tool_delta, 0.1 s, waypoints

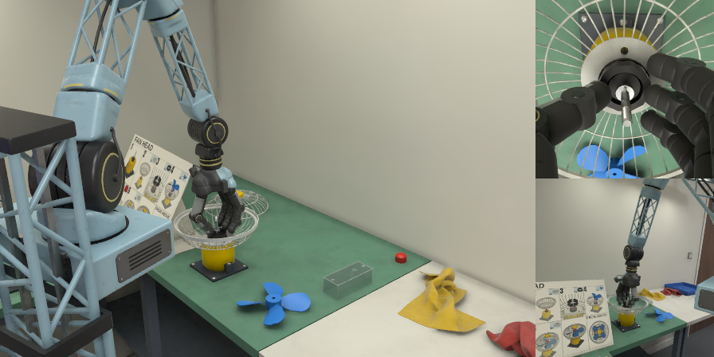R -153 676 1445, 3 100 2, 79 -4 61, 29, tips 0 -24 173, 30 28 178, 0 28 177, -30 28 177. Base. Camera 807, -1 35 94, 100 2 0

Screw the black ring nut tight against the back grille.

R500500506500498552505t500495502i500500500m500500500r500500500 B501500500
